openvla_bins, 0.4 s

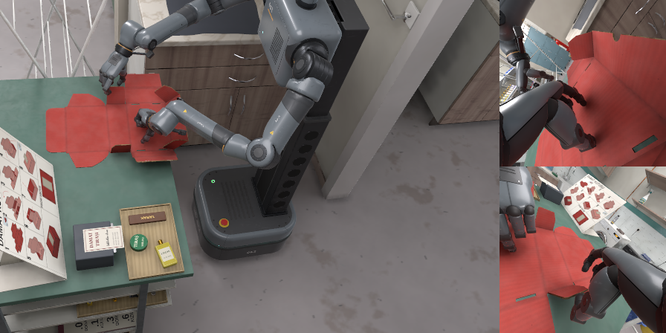R -503 -286 1989, -24 66 71, -53 52 -67, 28, tips 17 16 107, 27 77 109, 6 44 75, -13 40 67. L -386 -129 1960, -50 52 69, 21 85 -49, 40, tips 14 -7 124, 27 -84 126, 6 -44 74, -13 -40 66. Base. Camera 1580, 20 -57 -79

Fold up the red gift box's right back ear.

134 161 108 106 159 137 72 128 128 127 128 128 128 128 128 128 128 128 128 128 128 128 128 128 128 129 128 128 128 128 128 128 128 128 128 128 128 128 128 128 128
